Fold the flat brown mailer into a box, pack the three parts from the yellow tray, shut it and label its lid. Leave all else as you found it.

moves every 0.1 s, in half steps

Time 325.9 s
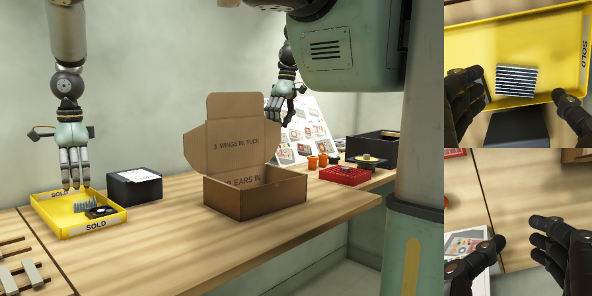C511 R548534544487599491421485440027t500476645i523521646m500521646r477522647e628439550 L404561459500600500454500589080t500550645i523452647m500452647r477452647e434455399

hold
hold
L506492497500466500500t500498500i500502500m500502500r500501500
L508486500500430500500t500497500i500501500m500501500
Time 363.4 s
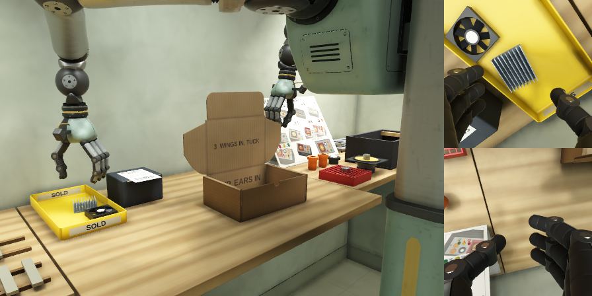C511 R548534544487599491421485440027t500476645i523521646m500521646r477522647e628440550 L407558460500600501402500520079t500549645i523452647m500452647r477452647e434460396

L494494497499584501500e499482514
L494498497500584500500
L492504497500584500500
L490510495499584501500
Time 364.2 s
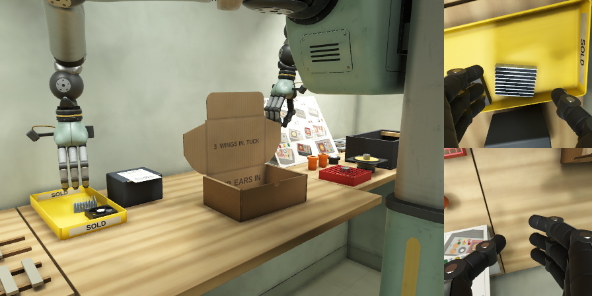C511 R548534544487599491421485440027t500476645i523521646m500521646r477522647e628440550 L404561460500600500457500590080t500550645i523452646m500452647r477452647e434456399

hold
L504494499500464500500t500497500i500502500m500502500r500502500
L508488500500430500500i500501500m500501500r500501500
L511486501501416499500t500490500i500505500m500504500r500504500e497502497
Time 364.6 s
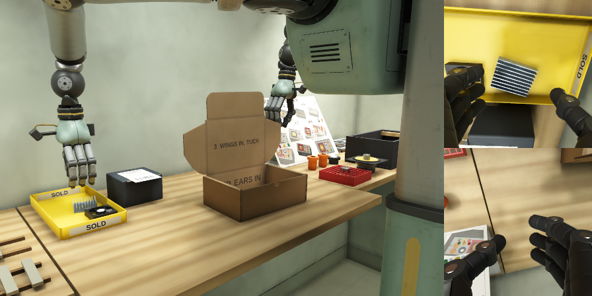C511 R548534544487599491421485440027t500476645i523521646m500521646r477522647e628440550 L405559460500600500430500571077t500548645i523453646m500453647r477453647e434457398

L510488502501416499500t500499500i500502500m500502500r500502500
L510492502500416500500t500495500i500504500m500504500r500504500
L510496502500416500500t500503500i500500501m500501500r500501500
L513498502500416500500i500499500
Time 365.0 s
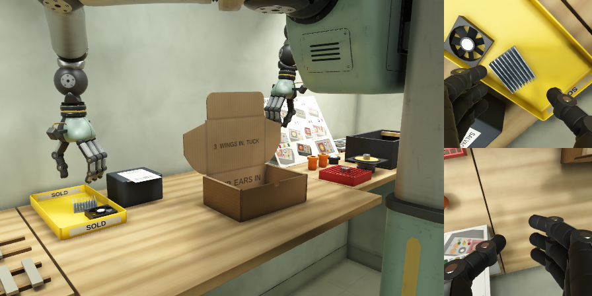C511 R548534544487599491421485440027t500476645i523521646m500521646r477522647e628440550 L406558461500600500401500515071t500545645i523456647m500456647r477456647e434458397

L513504502500414500500i500499500m500499500r500499500
L513510502500416500500
L513514502501422499500
L508508500500452500500
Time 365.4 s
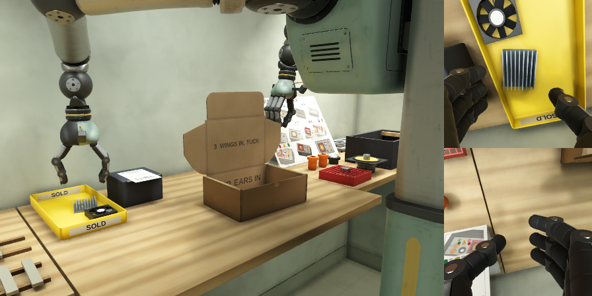C511 R548534544487599491421485440027t500476645i523521646m500521646r477522647e628440550 L409561461500600500409500459074t500547645i523455647m500455647r477455647e434463397

L504502499500482500500
hold
hold
L497492497500536500500t500502500i500498500m500498500r500498500e501486507
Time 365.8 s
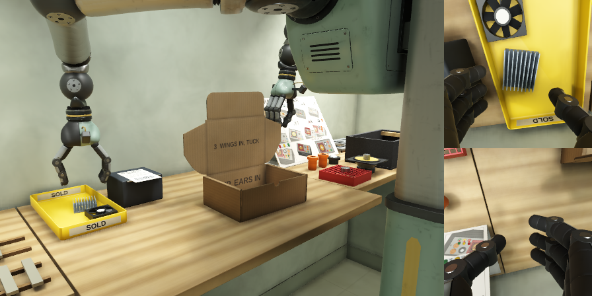C511 R548534544487599491421485440027t500476645i523521646m500521646r477522647e628440550 L409561461500600500409500458074t500547645i523455647m500455647r477455647e434463397

L496486496500570500500t500504500i500496500m500496500r500496500
L494484497501584501500i500497500
L496488496500586500500i500498500m500498500r500498500
L495492494499582501500t500501500
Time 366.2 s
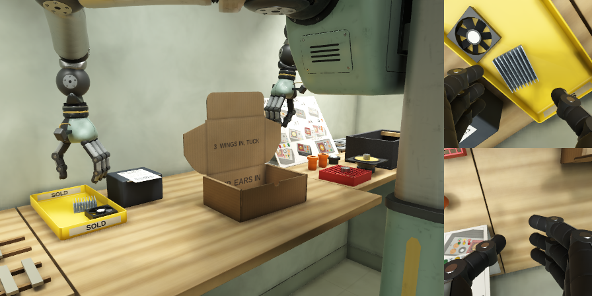C511 R548534544487599491421485440027t500476645i523521646m500521646r477522647e628440550 L407558460500600500402500518080t500550645i523452647m500452647r477452647e434459397

L493494495499582501500
L493500495500584500500
L490502495500586500500e501488513
L489510494501584501500e501486513
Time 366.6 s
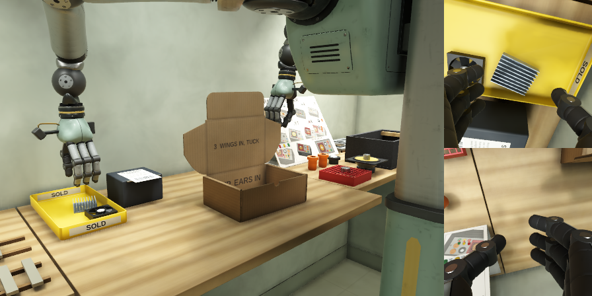C511 R548534544487599491421485440027t500476645i523521646m500521646r477522647e628440550 L405559460500600500431500572080t500550645i523452647m500452647r477452647e434457398

L490512495501578501500e502492514
L496510496499550501500
L500504497
hold
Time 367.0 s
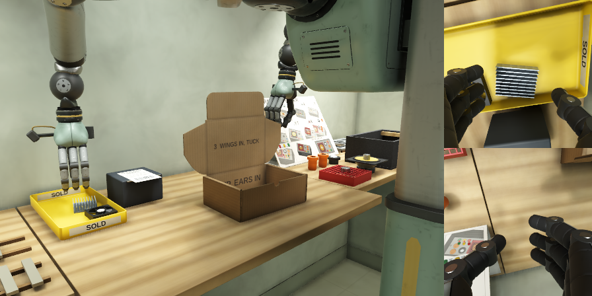C511 R548534544487599491421485440027t500476645i523521646m500521646r477522647e628439550 L404561459500600500455500589080t500550645i523452647m500452647r477452647e434456399

hold
L506490500501466499500t500498500i500501500m500502500r500502500
L508486500501432499500t500497500m500501500r500501500
L508486500500416500500t500489500i500505500m500506500r500505500
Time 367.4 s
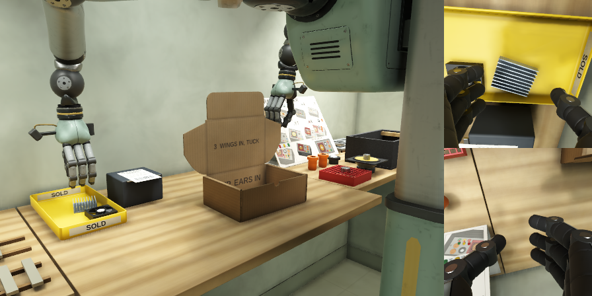C511 R548534544487599491421485440027t500476645i523521646m500521646r477522647e628439550 L405559459500600500429500571078t500548645i523453647m500453647r477453647e434456398

L510490502500416500500t500498500i500503500m500502500r500502500
L510492502500418500500t500494500i500504500m500504500r500504500
L510496502500418500500t500503500i500500499m500499500r500500499
L511500503500416500500i500499500r500499500
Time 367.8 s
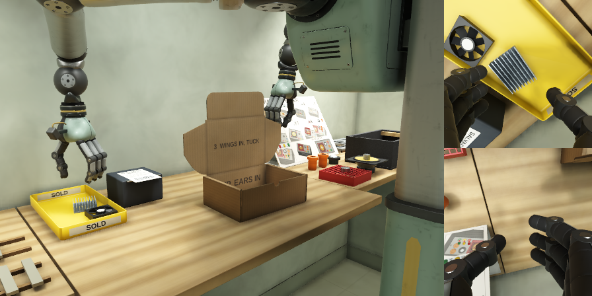C511 R548534544487599491421485440027t500476645i523521646m500521646r477522647e628439550 L406558460500600500403500523070t500544645i523456647m500456647r477456646e434459397

L511504503500418500500i500499500m500499500r500499500e501512507
L513510502501416499500e501512504
L511512503501424499500
L507508502500452500500
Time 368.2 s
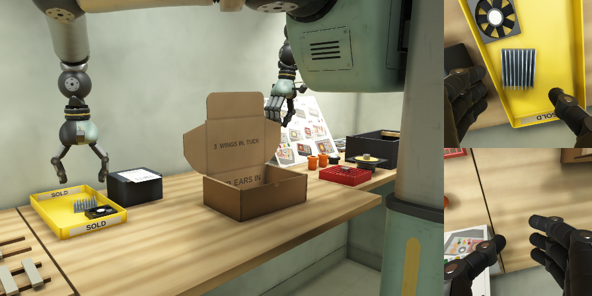C511 R548534544487599491421485440027t500476645i523521646m500521646r477522647e628439550 L408561461500600500408500460074t500546645i523455646m500455647r477455646e434462397

L504504499500482500500
hold
hold
L500492497500536500500t500502500i500498500m500498500r500498500
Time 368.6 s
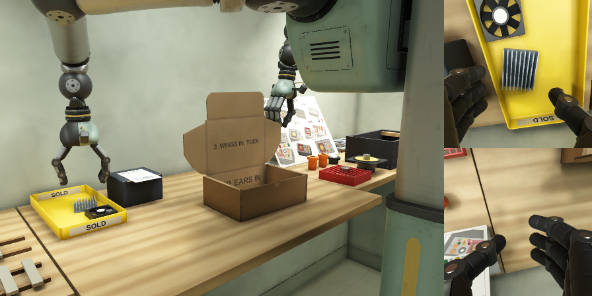C511 R548534544487599491421485440027t500476645i523521646m500521646r477522647e628439550 L409561461500600500409500459074t500546645i523455646m500455647r477455646e434462397

L496486496499570501500t500504500i500497500m500496500r500497500
L493484495500584503500i500497500r500497500
L494488497500584500500m500498500
L495492494500582500500e500482508
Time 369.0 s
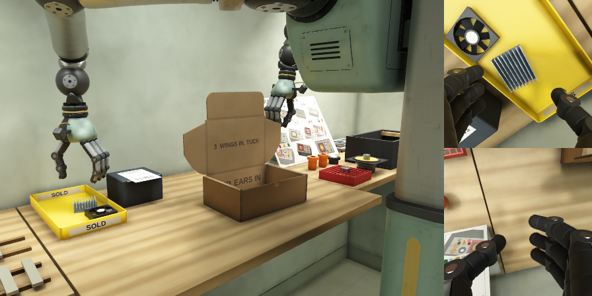C511 R548534544487599491421485440027t500476645i523521646m500521646r477522647e628439550 L407558461500600500402500519080t500550645i523452647m500452647r477452646e434460397

L495496494500582500500
L493498495499584501500
L493504495499584501500
L492510494501584501500
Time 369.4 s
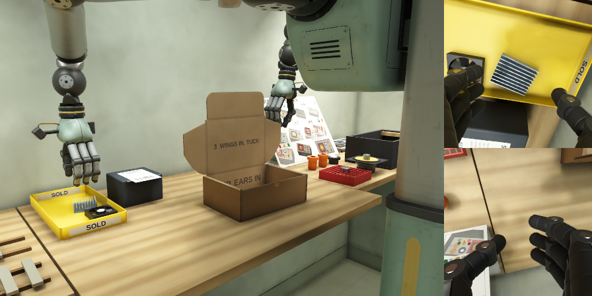C511 R548534544487599491421485440027t500476645i523521646m500521646r477522647e628439550 L405559460500600500431500573081t500550645i523452647m500452647r477452646e434457398

L492512494501578501500
L495508494500548500500
hold
L501498499500502500500
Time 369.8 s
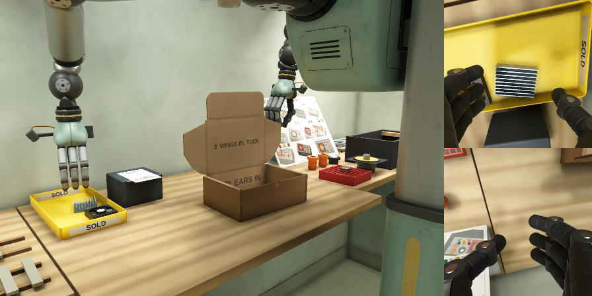C511 R548534544487599491421485440027t500476645i523521646m500521646r477522647e628439550 L404561459500600500456500590081t500550645i523452647m500452647r477452646e434456399

hold
L504498499500494500500t500497500i500502500m500502500r500502500
L506492500500464500500t500494500i500505500m500505500r500505500
L508488500500434500500
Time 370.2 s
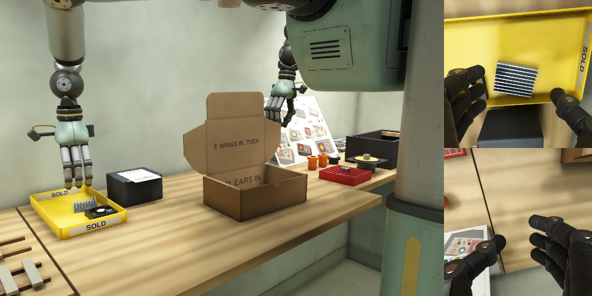C511 R548534544487599491421485440027t500476645i523521646m500521646r477522647e628439550 L404560459500600500441500580075t500547645i523455647m500454647r477455646e434457398

L510486502500418500500i500505500m500505500r500505500e500502503
L510488502500416500500i500504500m500504500r500504500
L508492503500416500500
L510496502500416500500t500497500
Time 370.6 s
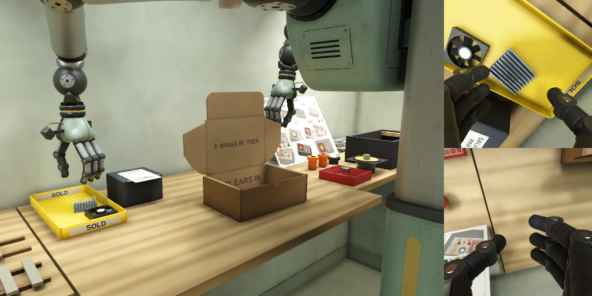C511 R548534544487599491421485440027t500476645i523521646m500521646r477522647e628439550 L406558460500600500405500530068t500545645i523459647m500459647r477459646e434458397

L513500502501416499500t500495500i500503500m500503500r500503500
L513504502501416499500t500499500i500501500m500501500r500501500
L513510502500414500500t500498500i500502500m500502500r500502500
L511512503500420500500t500500499i500499500m500499500r500499500
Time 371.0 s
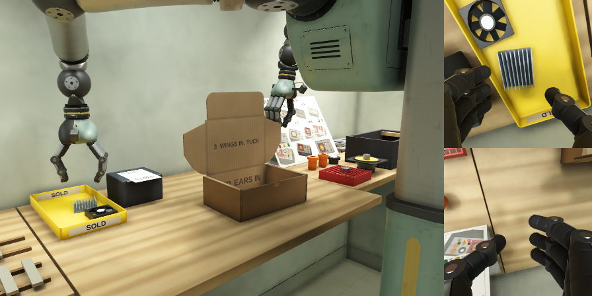C511 R548534544487599491421485440027t500476645i523521646m500521646r477522647e628439550 L408559461500600500403500476064t500542645i523460647m500460647r477460646e434462397

L510508502500450500500
Lm500499500r500499500
Lt500501500
L501498499
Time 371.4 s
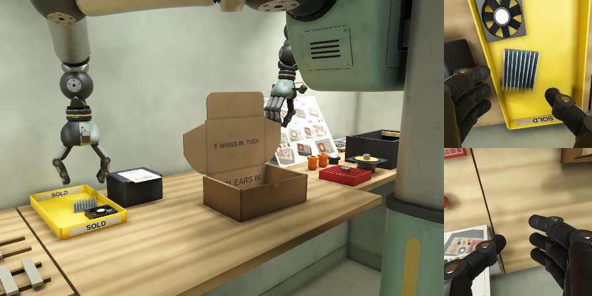C511 R548534544487599491421485440027t500476645i523521646m500521646r477522647e628439550 L409561461500600500411500455065t500542644i523460647m500460647r477460646e434463397

L501498499500506500500t500502500i500498500m500499500r500498500
L499492499500534500500t500505500i500495500m500495500r500495500e501486507
L494488497500566500500t500508500i500492500m500492500r500492500
L493486495500582500500
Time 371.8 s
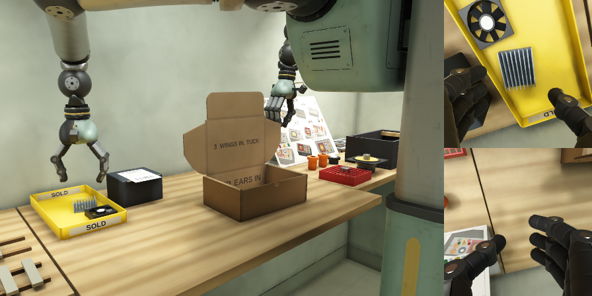C511 R548534544487599491421485440027t500476645i523521646m500521646r477522647e628439550 L408559461500600500401500487075t500547645i523454647m500454647r477454647e434461397

L495488494500586500500
L495492494501582501500
L493496495501584501500
L493500495499584501500
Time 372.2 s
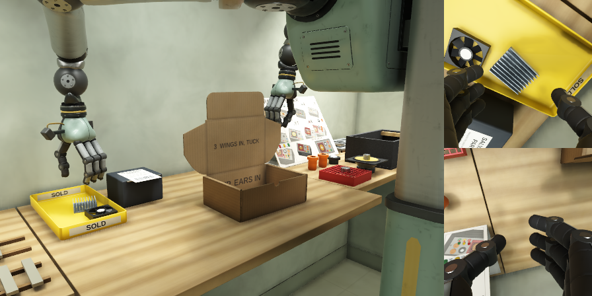C511 R548534544487599491421485440027t500476645i523521646m500521646r477522647e628439550 L406558460500600500412500548080t500550645i523452647m500452647r477452646e434458397

L492502497499586501500e499486517
L492510494500586500500e499488514
L490512495500578500500
L496508496500548500500
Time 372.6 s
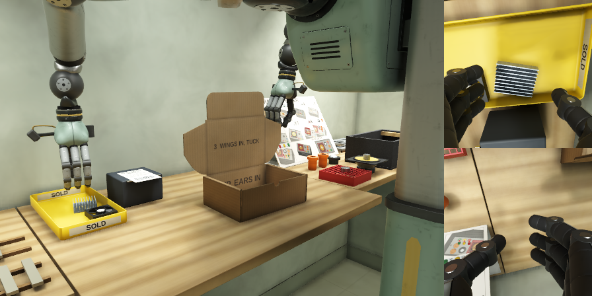C511 R548534544487599491421485440027t500476645i523521646m500521646r477522647e628439550 L404561459501600500453500588080t500550645i523452647m500452647r477452646e434456399

L500500497501516501500
hold
L501498499500500500500
hold
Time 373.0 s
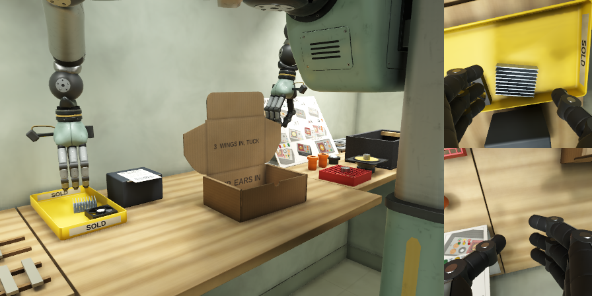C511 R548534544487599491421485440027t500476645i523521646m500521646r477522647e628439550 L404561459500600500456500590080t500550645i523452647m500452647r477452646e434456399

hold
L506492500500466500500t500496500i500502500m500502500r500502500
L508486500500430500500t500494500i500505500m500505500r500505500
L508486500500416500500
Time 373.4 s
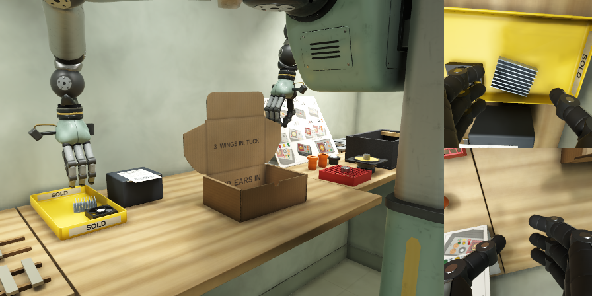C511 R548534544487599491421485440027t500476645i523521646m500521646r477522647e628439550 L405559460500600500429500571074t500546645i523454647m500454647r477454646e434457398

L508490500500416500500t500498500i500501500m500501500r500501500
L510492502500418500500t500488500i500506500m500506500r500506500
L510496502500418500500t500501500i500502500m500502500r500502500
L511500503500416500500t500496500i500503500m500503500r500503500e501508507
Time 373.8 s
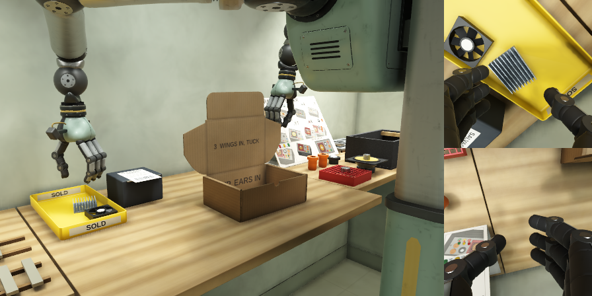C511 R548534544487599491421485440027t500476645i523521646m500521646r477522647e628439550 L406558460500600500401500516066t500541645i523458647m500458647r477458646e434459397

L513504502500416500500t500504500i500499500m500499500r500499500
L511508503501416499500t500502500
L510514502501422499500
L507510502500450500500
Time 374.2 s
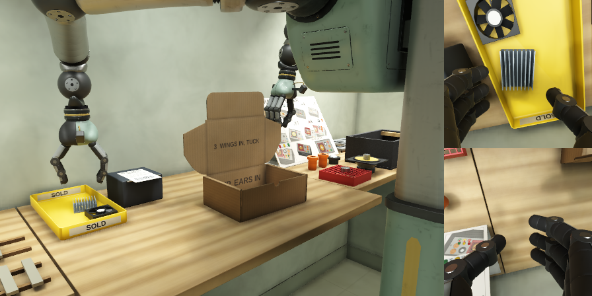C511 R548534544487599491421485440027t500476645i523521646m500521646r477522647e628439550 L408561461500600500409500459068t500543645i523458647m500458647r477458646e434462397

hold
hold
hold
L499492496500534500500t500504500i500497500m500497500r500497500
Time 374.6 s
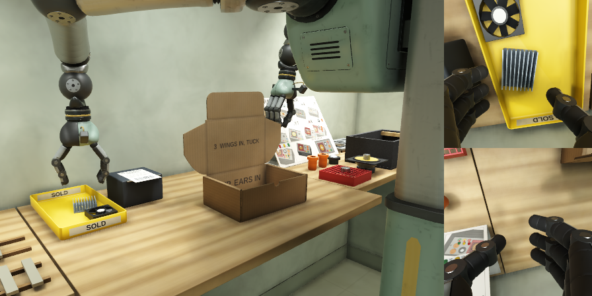C511 R548534544487599491421485440027t500476645i523521646m500521646r477522647e628439550 L408561461500600500410500457068t500543645i523458647m500458647r477458646e434463397

L496486496500570500500t500507500i500494500m500494500r500494500
L496486496501582501500t500506500
L494488497501582501500e500478506
L495492494499582501500
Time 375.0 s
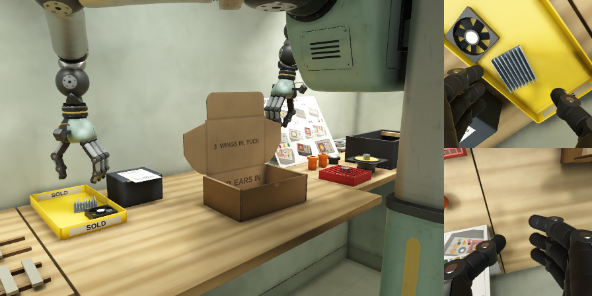C511 R548534544487599491421485440027t500476645i523521646m500521646r477522647e628439550 L407558460500600500402500519079t500549645i523452647m500452647r477452646e434459397

L494494497499584501500
L493500495500584500500
L492502497500582500500
L492510494500584500500
